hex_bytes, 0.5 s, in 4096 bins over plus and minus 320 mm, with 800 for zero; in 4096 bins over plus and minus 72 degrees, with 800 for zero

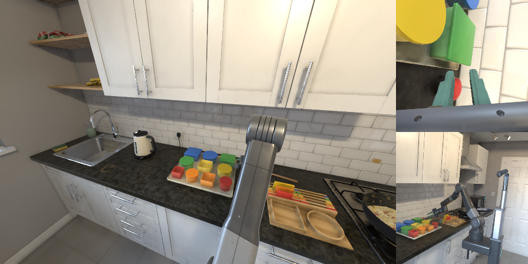R 288 561 761, -15 44 88, -7 -90 44, 21. Base. Camera 691, 0 40 92, 100 0 0

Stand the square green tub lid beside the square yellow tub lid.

8417849078017EE809CE0800800800
